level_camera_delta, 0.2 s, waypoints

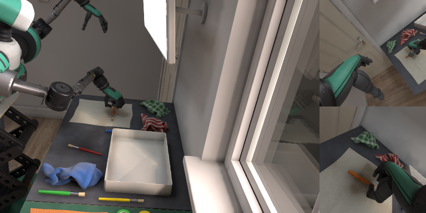R -146 774 1487, 1 100 1, 100 -1 4, 13, tips 18 27 108, 17 67 110, 6 44 74, -10 40 66, -22 39 59. L -312 428 1744, 0 100 0, -100 0 -5, 96, tips 15 12 123, 21 -106 124, 4 -106 125, -13 -107 122, -28 -104 102. Base. Camera 808, 6 44 90, 99 -13 0

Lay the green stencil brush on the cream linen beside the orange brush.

R500500500500500500533t501475516i498528515m500500500r500500500l500500500 L500500500 B500500500
